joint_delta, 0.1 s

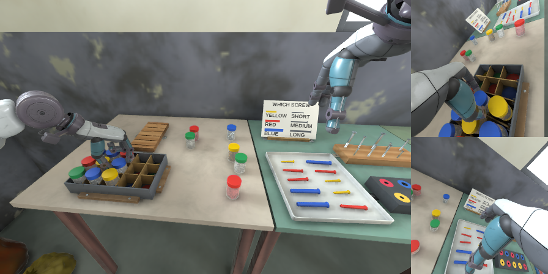R joints 138 47 -73 121 75 -97 70, 669 -116 306, 0 0 -100, 100 0 0, 119, tips 21 -14 152, 30 130 154, 6 130 155. L joints -37 82 74 123 93 -56 -7, 568 453 73, -1 0 -100, -86 52 0, 25, tips 21 -26 153, 22 -87 155, 9 -56 79. Torso joints 289. Camera 259 28 458, 79 27 -55, 32 -95 0

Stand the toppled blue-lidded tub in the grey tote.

Rt500500500i500500500m500500500 L499500499500499501500501t500501500i500500500m500500500
